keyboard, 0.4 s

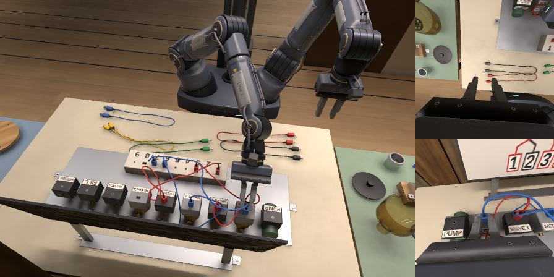R 132 702 360, -10 69 -71, -99 0 14, 14. L 370 544 585, 0 100 0, -99 0 15, 31. Base. Camera 797, 2 75 66, 100 -3 0

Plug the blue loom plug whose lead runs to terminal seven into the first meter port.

R> f10 x14 L> w1
